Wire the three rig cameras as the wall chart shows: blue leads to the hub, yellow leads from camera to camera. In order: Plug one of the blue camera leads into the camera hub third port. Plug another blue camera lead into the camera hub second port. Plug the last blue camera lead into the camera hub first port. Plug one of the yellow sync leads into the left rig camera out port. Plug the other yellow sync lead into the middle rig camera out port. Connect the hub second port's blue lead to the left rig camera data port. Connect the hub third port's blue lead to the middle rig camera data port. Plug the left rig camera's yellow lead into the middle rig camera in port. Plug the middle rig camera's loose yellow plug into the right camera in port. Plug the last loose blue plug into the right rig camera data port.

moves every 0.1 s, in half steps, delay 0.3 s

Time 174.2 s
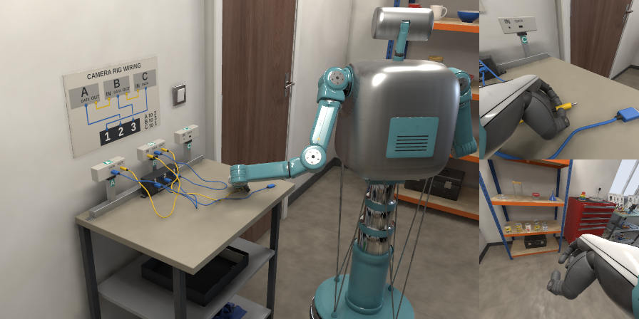C523 R731665782478582553593501537010t518530607i517565608m507544574e738670693 L510717675542581541566503425000t519465606i519445608m506456564e573663630

L462470525496466491500
L464476523496464491500t500494497
L464478523496462491500
L464480523496462491500t501492496i502507496
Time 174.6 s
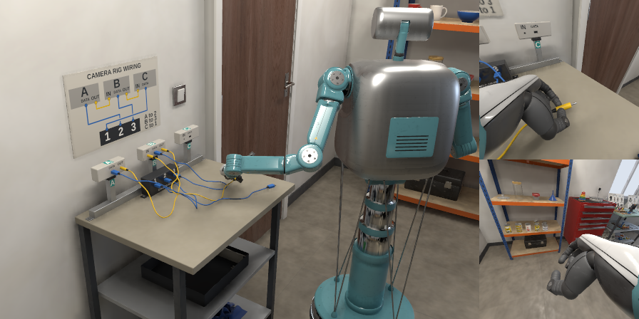C523 R731664782478582553593501537010t518530607i517565608m507544574e738670693 L501709680539580547577499437000t518465606i519445608m506455563e569662630

L464478523497462489500t501491495i502509495
L465478521497462489500t501489494i502510494
L465476521496462491500t501488494i501511493e494510521
L464474523496462491500t501486493i501513492
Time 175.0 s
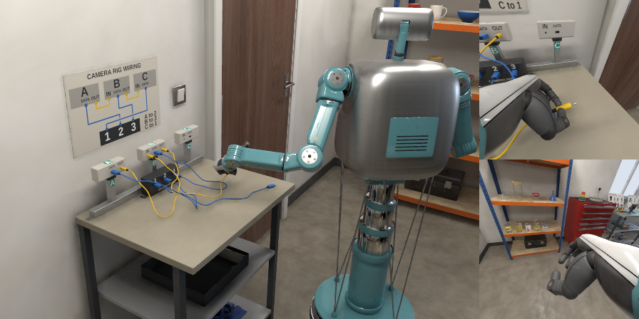C523 R731665782478582553593501537010t518530607i517565608m507544574e738670693 L494704685531578554591491459000t519465606i519445608m506455563e570663631

L467472522496464491500t501486492
L469470520494464490500
L471470521495462488500
L471468521497462489500
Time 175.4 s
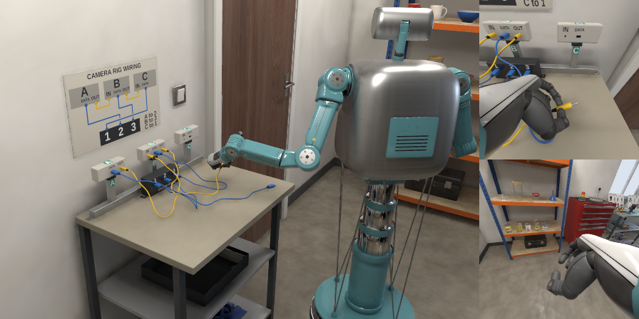C523 R731665782478582553593501537010t518530607i517565608m507544574e738670693 L486699690522578559598483486000t518465606i520445608m506455563e568664635

L471466521496462491500
L472464519496462491500
L472464519496464491500
L474464520495464488500
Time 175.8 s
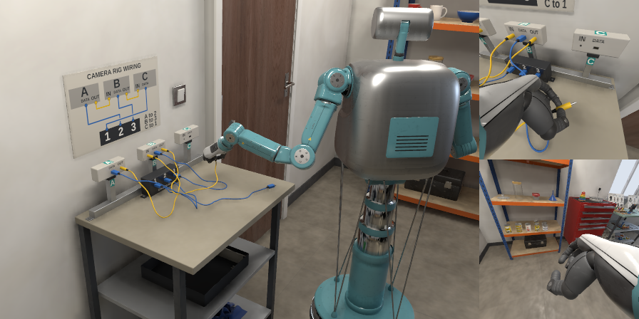C523 R731665782478582553593501537010t518530607i517565608m507544574e738670693 L479693694512578561596476512000t518465606i519445608m506455563e565665641

L474464520495464488500
L471466521494462490500t502488493i502511492
L471468523496462491500t502487492i502513491
L468472524496464491500t502488494i502511493
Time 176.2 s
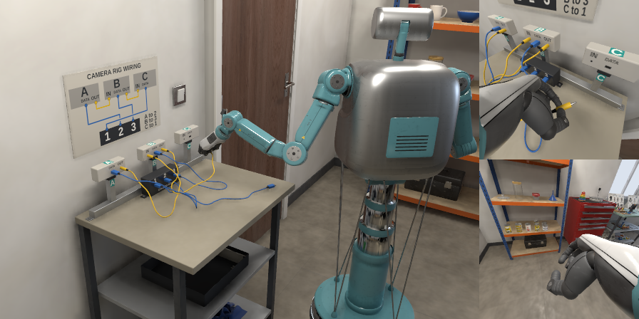C523 R731665782478582553593501537010t518530607i517565608m507544574e738670693 L473685698501580561587469538000t518465606i519445608m506455563e558665649

L466478524495464488500t503487493i502512492
L464492525495464488500t503488494i502511493
L463506527496464491500t502490495i502509495
L460516530496466491500t501489494i502510494
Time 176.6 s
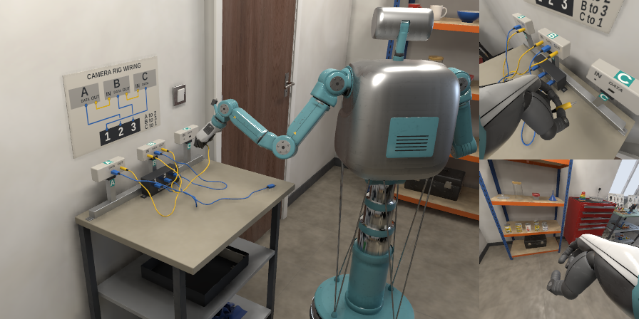C523 R731665782478582553593501537010t518530607i517565608m507544574e738670693 L466679703491581558572465560000t518465606i519445608m506455563e549663659

L458518532496470493500t501488493i502512492
L466512524497480495500t502487493i503512492
L477506514
Lt501489494i501511493
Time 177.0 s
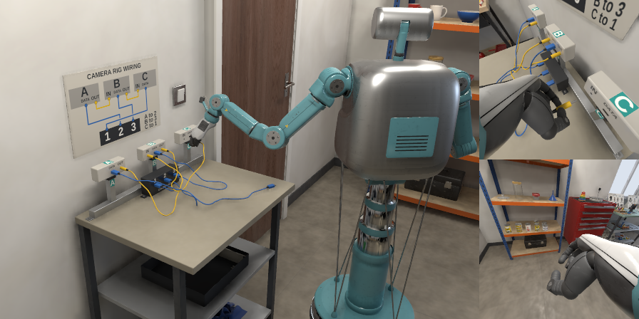C523 R731665782478582553593501537010t518530607i517565608m507544574e738670693 L458680708484584552551462577000t519464606i519445608m506455562e541657670

L497500503t501493496i502507496
Lt500495497i501505497
hold
hold
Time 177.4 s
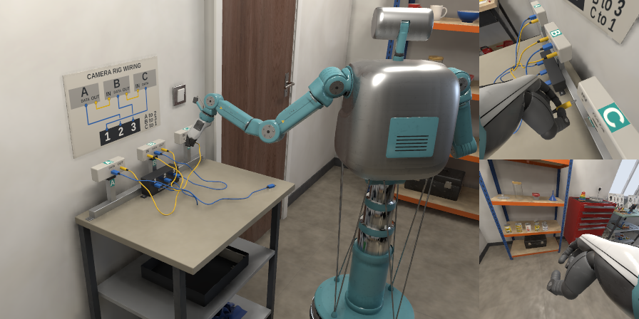C523 R731665782478582553593501537010t518530607i517565608m507544574e738670693 L454682711482585550546462580000t519464606i519445608m506455562e537653676

hold
hold
hold
hold
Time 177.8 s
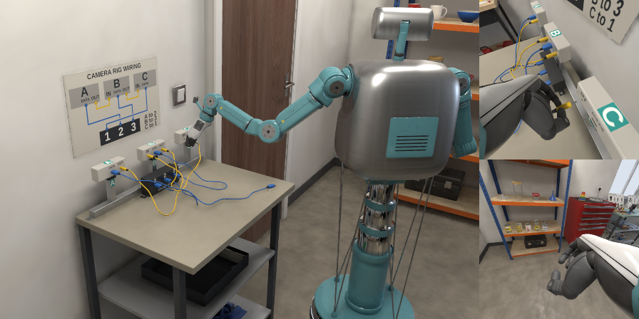C523 R731665782478582553593501537010t518530607i517565608m507544574e738670693 L454682711482585550546462580000t519465606i519445608m506455562e537653676

hold
L497498503499502502500
L494496507499504504500
L492496506
L493498504
L493498504
L492498506
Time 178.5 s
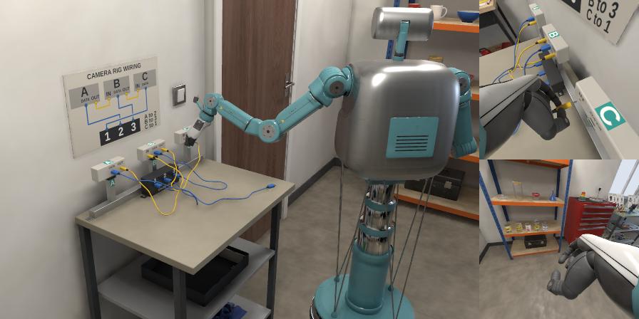C523 R731665782478582553593501537010t518530607i517565608m507544574e738670693 L453681712481584550548463580000t519465606i519445608m506455562e537653676

L495500505
L495500503
L498500501
hold
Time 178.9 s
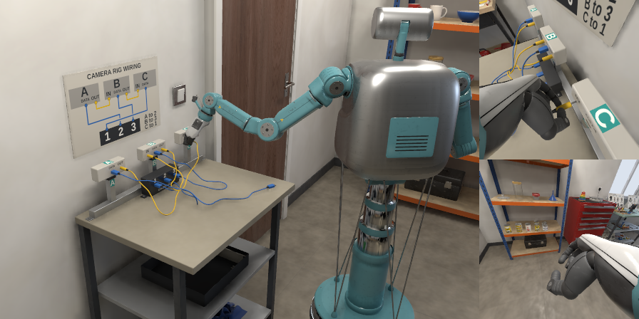C523 R731665782478582553593501537010t518530607i517565608m507544574e738670693 L451681713481584550548463580000t519465606i519445608m506455562e536651677

hold
L497502503501498498500t502493497i501507496
L492500506501494498500
L490498507499492498500t502490495i502509495
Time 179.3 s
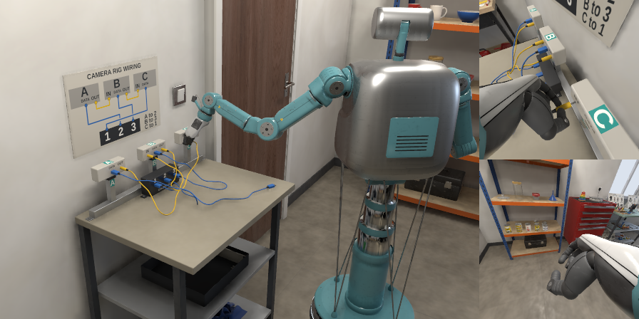C523 R731665782478582553593501537010t518530607i517565608m507544574e738670693 L451681713481584550548463580000t518465606i519445608m506455562e535651677

L488498507499492498500t502488494i502511494
L488500507499494498500t502487493i502512493
L487500509499494498500t503485492i502515491
L488498511499490498500t504483491i501517488
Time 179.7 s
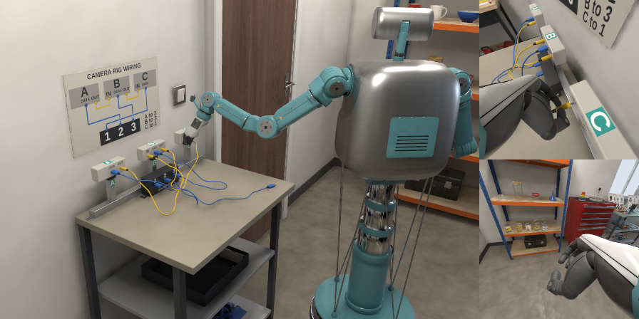C523 R731665782478582553593501537010t518530607i517565608m507544574e738670693 L450681714481585549544463582000t518465606i519445608m506455562e534649679

L488498511499490498500t505482489i502518487
L488500507500498500500i504517488
L486502504501506504500
L486502504499504502500t505482490
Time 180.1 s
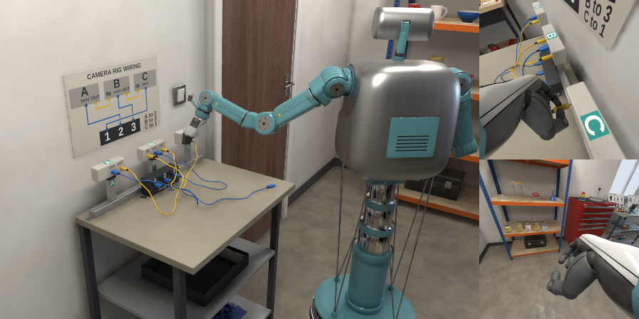C523 R731665782478582553593501537010t518530607i517565608m507544574e738670693 L449681715480586547538463584000t517464606i519445608m506455562e533646682

L490502506498496499500
L493500504
hold
hold
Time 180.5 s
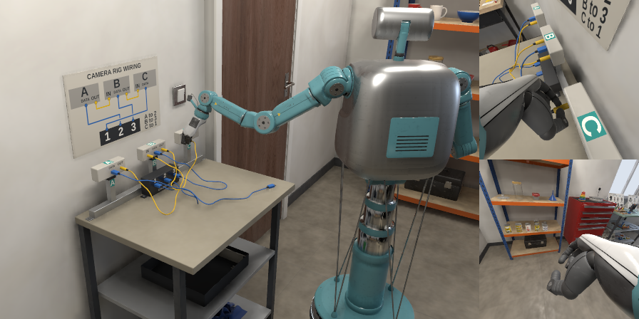C523 R731665782478582553593501537010t518530607i517565608m507544574e738670693 L448681716480586547540463584000t516464606i519445608m506455562e532646682

L496502501502504501500
L498502499501508502500
L501502496501508502500
L504502495501506502500
L503500497502504501500
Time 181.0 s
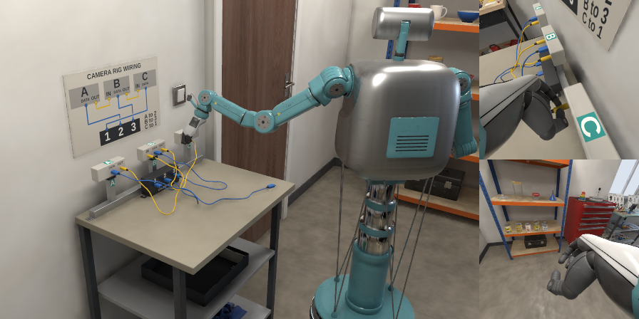C523 R731665782478582553593501537010t518530607i517565608m507544574e738670693 L448681716480586547539463584000t517464606i519445608m506455562e532646682

hold
hold
L498500499t503486492i503513492
L496500501t501495498i501505498
